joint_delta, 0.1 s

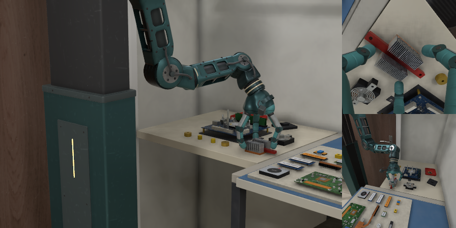R joints 19 5 92 -36 -79 -116, 399 -175 29, 0 0 -100, -14 99 0, 86, tips 0 -52 153, 44 25 152, -44 26 152. Torso joints 768. Base. Camera -990 -1037 496, 73 64 -23, 66 -75 -1

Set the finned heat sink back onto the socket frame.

R497498501495502504501t500500500i500500500m499500500
